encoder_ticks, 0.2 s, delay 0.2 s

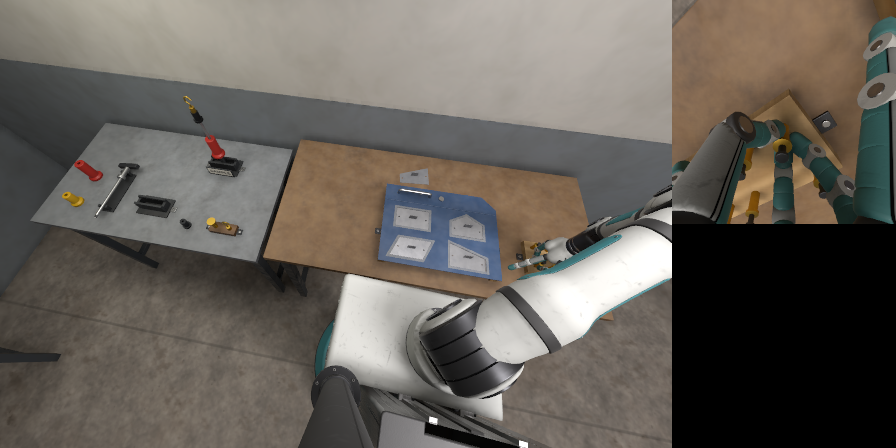R joints 49 56 93 0 31 -52, 427 -418 50, 0 0 -100, 100 4 0, 6, tips 0 -12 145, 100 -32 140, 6 8 146, -7 9 146, -99 -32 140. Torso joints 837. Base. Camera 3 197 922, 43 10 -90, 22 -98 0
2603,2685,3107,2050,2401,1462,6,0,-12,145,100,-32,140,6,8,146,-7,9,146,-99,-32,140,837,0,0,2048

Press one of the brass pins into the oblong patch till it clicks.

2562,2579,3201,2049,2413,1504,6,0,11,130,100,-32,140,-7,-8,132,6,-9,131,-93,-30,144,837,0,0,2048
